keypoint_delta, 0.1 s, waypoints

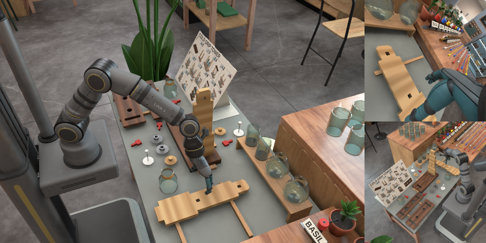R 42 880 665, -17 98 11, 54 18 -82, 81, tips 13 -10 103, 18 89 104, 3 89 105. Base. Camera 1011, -2 67 74, 100 3 0

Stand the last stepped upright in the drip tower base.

R502542503493512465459480443t500500500i500499500m500500500 B500501499
